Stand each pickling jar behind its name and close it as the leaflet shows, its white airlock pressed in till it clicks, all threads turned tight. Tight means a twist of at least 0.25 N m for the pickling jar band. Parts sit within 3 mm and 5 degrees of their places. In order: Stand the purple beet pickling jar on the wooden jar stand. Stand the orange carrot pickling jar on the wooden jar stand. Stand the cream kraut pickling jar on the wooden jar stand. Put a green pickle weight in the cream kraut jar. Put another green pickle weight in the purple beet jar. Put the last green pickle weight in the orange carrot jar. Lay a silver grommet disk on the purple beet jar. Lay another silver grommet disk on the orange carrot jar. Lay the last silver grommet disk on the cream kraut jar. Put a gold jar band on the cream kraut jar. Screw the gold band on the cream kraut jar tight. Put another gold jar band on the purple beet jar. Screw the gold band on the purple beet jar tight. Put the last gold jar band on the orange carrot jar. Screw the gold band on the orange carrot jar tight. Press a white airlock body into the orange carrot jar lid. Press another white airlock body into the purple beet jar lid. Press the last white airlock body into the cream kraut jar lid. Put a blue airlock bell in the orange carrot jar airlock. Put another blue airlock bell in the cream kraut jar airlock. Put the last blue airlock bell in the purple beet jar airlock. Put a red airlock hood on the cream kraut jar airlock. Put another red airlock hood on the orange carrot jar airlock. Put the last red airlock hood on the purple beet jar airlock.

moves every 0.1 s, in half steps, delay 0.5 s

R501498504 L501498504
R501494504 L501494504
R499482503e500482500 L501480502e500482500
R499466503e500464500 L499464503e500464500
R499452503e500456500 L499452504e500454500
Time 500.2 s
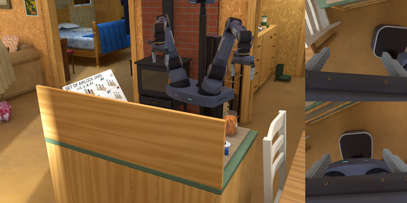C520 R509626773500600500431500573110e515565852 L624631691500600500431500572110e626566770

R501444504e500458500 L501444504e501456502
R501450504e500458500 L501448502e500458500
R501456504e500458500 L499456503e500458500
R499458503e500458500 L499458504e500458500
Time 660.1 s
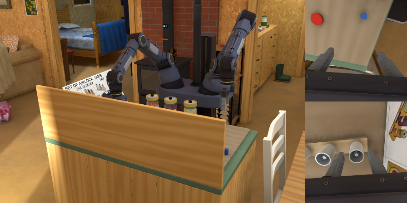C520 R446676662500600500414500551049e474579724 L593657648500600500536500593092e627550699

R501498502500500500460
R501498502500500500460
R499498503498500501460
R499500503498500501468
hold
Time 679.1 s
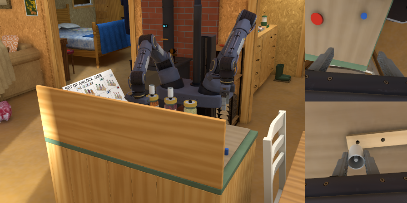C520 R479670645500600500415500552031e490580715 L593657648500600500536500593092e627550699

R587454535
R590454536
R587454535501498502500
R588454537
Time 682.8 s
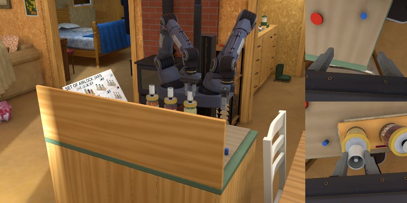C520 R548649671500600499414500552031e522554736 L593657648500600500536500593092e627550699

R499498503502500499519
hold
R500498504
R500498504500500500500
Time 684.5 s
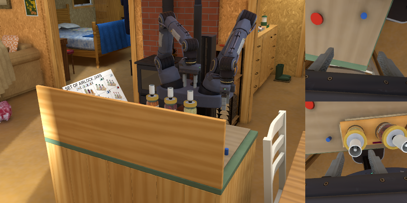C520 R547636671500600500414500551050e519551741 L593657648500600500536500593092e627550699

R404542506500494500500
R402542505500494500500
R403542507500492500500
R403542507498492501500
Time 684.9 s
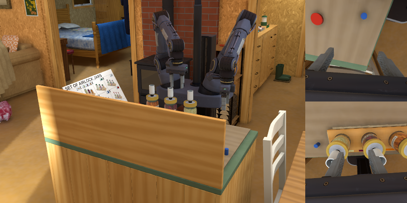C520 R530636672500600500412500547050e510550743 L593657648500600500536500593092e627550699

R404542506498494501500
R403542507500494500500
R403542507500494500500
R400544506500494500500
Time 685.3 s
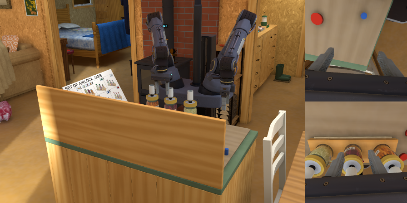C520 R506647673500600501410500543050e500552742 L593657648500600500536500593092e627550699

R402544505498494501500
R404542506498494501500
R405540508500494500500
R404542506501494502500
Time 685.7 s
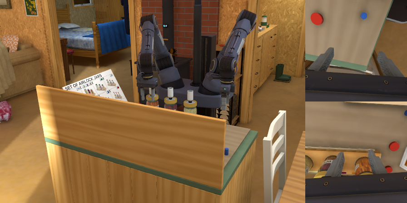C520 R486656674501600501407500538050e491555740 L593657648500600500536500593092e627550699

R406542505499494503500
R418542505498494501500
R441540506
R467534503500496500500
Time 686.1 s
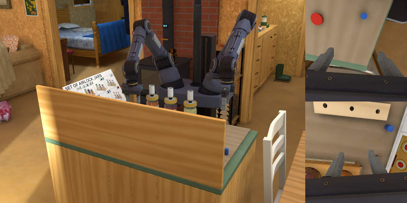C520 R467665675501600500406500534050e481562737 L593657648500600500536500593092e627550699

R487516501
hold
hold
hold
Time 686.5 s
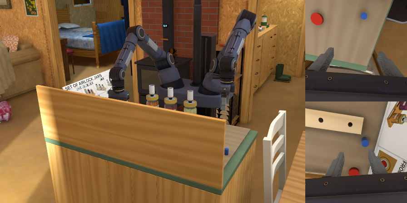C520 R445675676500600501404500529050e471571734 L593657648500600500536500593092e627550699

hold
hold
hold
R503498501
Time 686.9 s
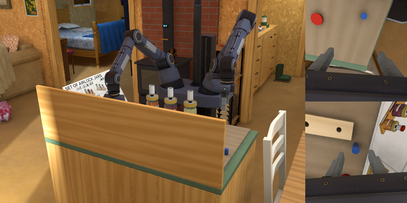C520 R441680676500600501404500527050e468575733 L593657648500600500536500593092e627550699

hold
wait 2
R499512503498500501486
R499526503
R502532503
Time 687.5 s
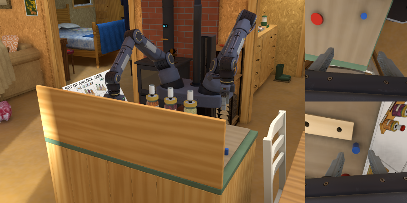C520 R441679676500600501404500527050e468575733 L593657648500600500536500593092e627550699

R501526502
R499514503
hold
hold
hold
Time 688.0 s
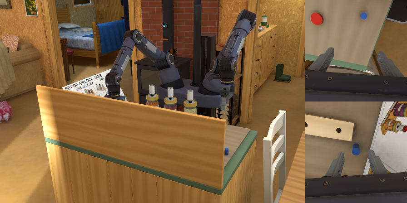C520 R441681676500600500404500527050e468576732 L593657648500600500536500593092e627550699

hold
hold
R501498502500502500464
hold
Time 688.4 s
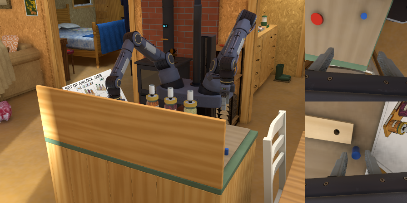C520 R441686676500600500404500527036e467578731 L593657648500600500536500593092e627550699

hold
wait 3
R501480502
R501448502
R506418503
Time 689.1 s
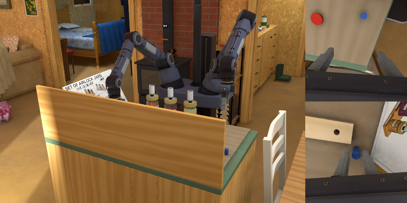C520 R441686676500600500404500528027e467577731 L593657648500600500536500593092e627550699

R517402509
R532402519
R548410528
R563420533
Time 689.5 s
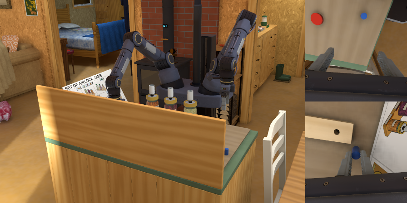C520 R441685676500600500404500528017e468577731 L593657648500600500536500593092e627550699

R573426539
R578434540
R579440542
R579442542
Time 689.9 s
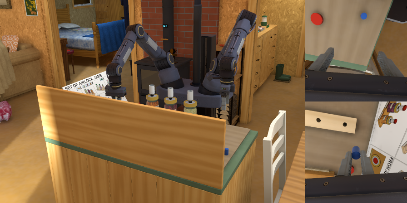C520 R444666678500600500404500528017e472566739 L593657648500600500536500593092e627550699

R582440543
R582440543
R582440543
R580446544
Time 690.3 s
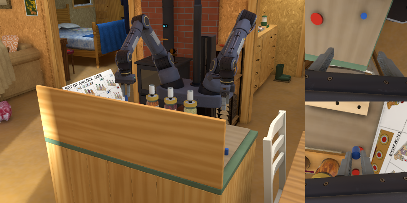C520 R457652684499600500404499528017e481554751 L593657648500600500536500593092e627550699

R582454543
R566480536
R538516522
R514532508
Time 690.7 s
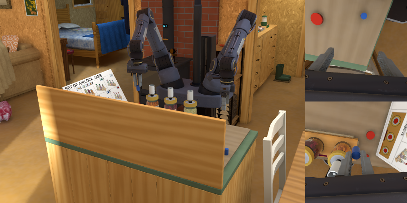C520 R476638693499600500404500528017e487547764 L593657648500600500536500593092e627550699

R504520502
hold
hold
R499510503
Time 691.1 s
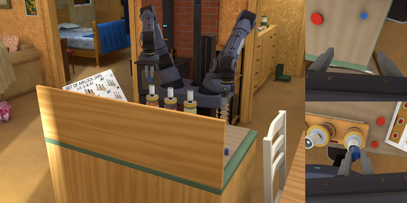C520 R493629702499600500404499528017e491544776 L593657648500600500536500593092e627550699

R498522504
R498526504
R500524504
R500524504
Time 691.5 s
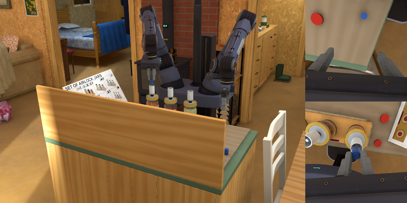C520 R494633703500600500404500528017e491544775 L593657647500600500536500593092e627550699

R499522503
R501514502
hold
hold
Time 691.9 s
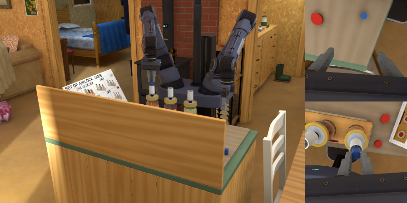C520 R494636703500600500404500528017e491544773 L593657648500600500536500593092e627550699

R499498503
hold
hold
hold
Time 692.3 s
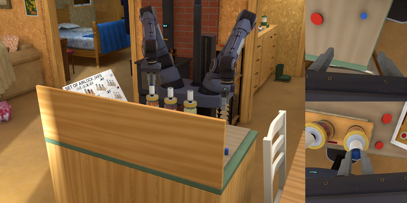C520 R494642703500600500404500528017e491544771 L593657648500600500536500593092e627550699

R499498503
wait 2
R499500503499500498518 L499498503500500500460
L499498503500500500460
L499498503500500500460
L501500502
L501500502500500500460
L501498502500500500467
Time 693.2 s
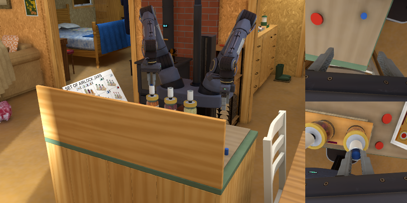C520 R494641703500600500404500528017e491544771 L593657648500600500536500593092e627550699

hold
hold
hold
hold
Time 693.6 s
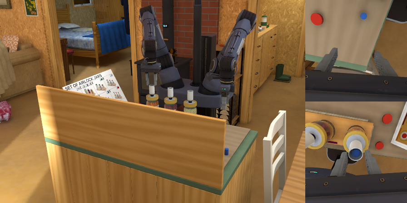C520 R494642703501600500404501528035e490544771 L593657648500600500536500593069e627550699

R497496502 L499500498500498500500
R479480503 L496506477500484500500
R458464503 L493514451500470500500
R435468503 L490518439500462500500
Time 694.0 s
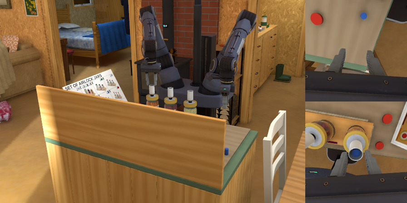C520 R494642703501600500404501528035e490544771 L593657648500600500536500593037e627550699

R419488503 L489518437499460498500
R420524505 L489518437497460499500
R430554506 L490518439498462501500
R440570504 L490518439498462501500
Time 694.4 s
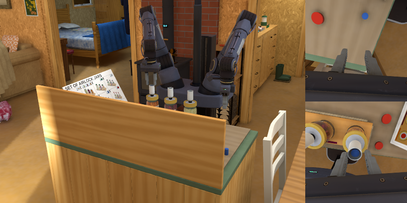C520 R492640703501600500404501528035e490544772 L592658646500600500532500595036e627551697

R447574505 L492516438500462500500
R458568503 L489516437500462500500
R468556504 L491518436499460498500
R483530503 L489518437497462499500
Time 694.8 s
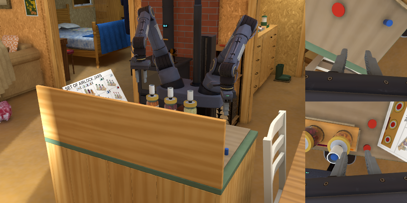C520 R477638703501600500404501528035e487545773 L590662632500600500504500600036e624557685

R495508503498500501500 L490516439498462501500
L491516440498462501500
L491518436500462500500
L489518437500462500500
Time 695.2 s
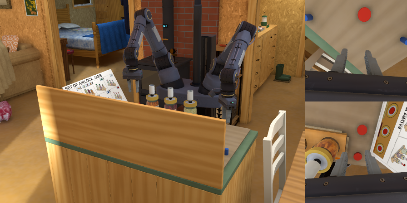C520 R466653704501600500404501528035e483548765 L588666618500600501476499597036e620564675

L489518437497462499500
L490516439497462499500
L491518440500462500500
R499500503 L493526451500464500500
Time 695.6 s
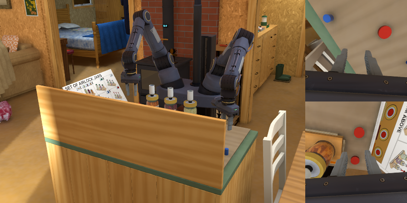C520 R464657704501600499404501528035e481549763 L586670605500600500450500587036e615572666

L494530465498470501500
L497518483497482499500
hold
L499498503
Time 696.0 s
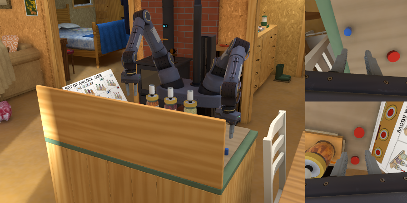C520 R463657704500600499404501528035e481549763 L584674591500600500427500569036e608582658

hold
L499502503
L501512502
L501524502501500502500
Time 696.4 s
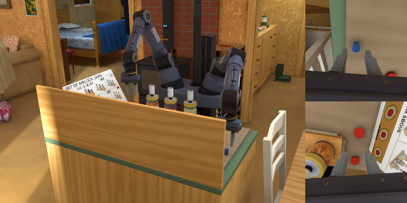C520 R463657704501600499404501528035e481549763 L583680582500600500414500552036e604592652

L499528503
L499526503
L499514503
hold
